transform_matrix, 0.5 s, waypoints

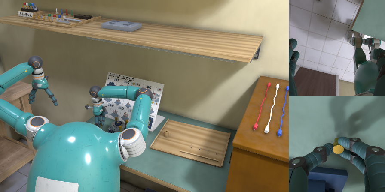R 461 78 893, 6 0 -100, 100 0 6, 7, tips 0 -14 145, 12 10 146, -12 12 146. L 320 341 1095, 0 0 -100, 0 -100 0, 126, tips 0 75 145, 12 -74 147, -12 -74 147. Camera -834 -500 1815, 86 20 -46, 22 -98 0
right matrix: 0.004 0.998 0.059 0.461 1.000 -0.003 -0.003 0.078 -0.003 0.059 -0.998 0.893; gripper: 0.007; thumb: 0.000 -0.014 0.145; index: 0.012 0.010 0.146; middle: -0.012 0.012 0.146
left matrix: 1.000 0.000 0.000 0.320 0.000 -1.000 0.000 0.341 0.000 0.000 -1.000 1.095; gripper: 0.126; thumb: 0.000 0.075 0.145; index: 0.012 -0.074 0.147; middle: -0.012 -0.074 0.147

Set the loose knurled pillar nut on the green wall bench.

right matrix: 0.005 0.997 0.083 0.460 0.998 -0.001 -0.057 0.081 -0.057 0.083 -0.995 0.885; gripper: 0.000; thumb: 0.000 -0.007 0.142; index: 0.012 0.005 0.144; middle: -0.012 0.007 0.144
